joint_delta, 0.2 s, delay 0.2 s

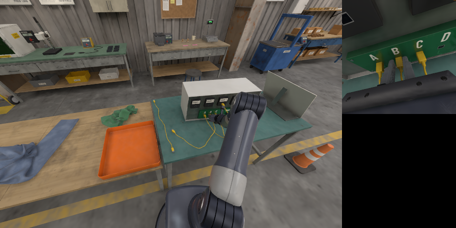R joints 25 62 78 -68 -28 -135, 696 -184 74, 81 11 -57, 14 -99 1, 20. Torso joints 591. Base. Head 0 45. Camera 23 152 760, 71 0 -70, 0 -100 0

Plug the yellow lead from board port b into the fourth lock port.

R502497503495498503507 B500500500 E501500
